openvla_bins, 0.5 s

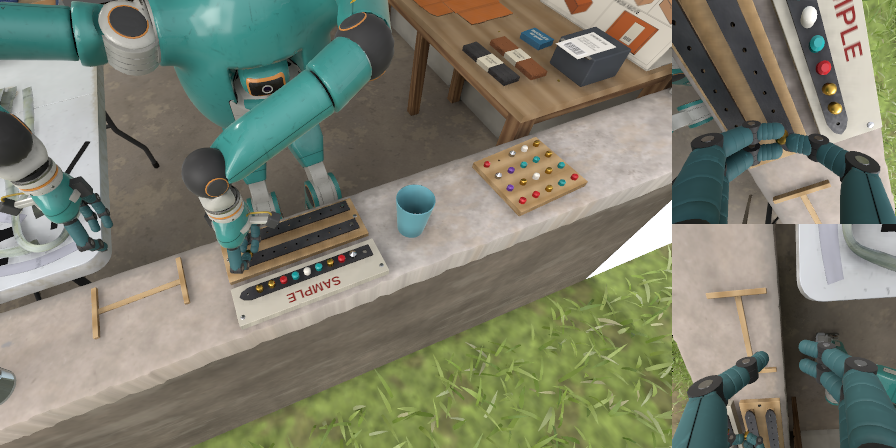R -433 18 693, 6 56 83, -35 -76 54, 33, tips 0 -25 145, 12 24 146, -12 24 147. L -169 60 735, 6 57 82, -8 82 -56, 2, tips 0 11 130, 12 -8 131, -12 -9 131. Base. Camera 679, -5 -57 -82

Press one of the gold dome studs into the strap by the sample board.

128 128 128 128 128 128 66 128 128 128 128 128 128 128 128 128 127 130 133 128 127 126 0 128 128 128 128 128 128 128 128 128 128 128 128
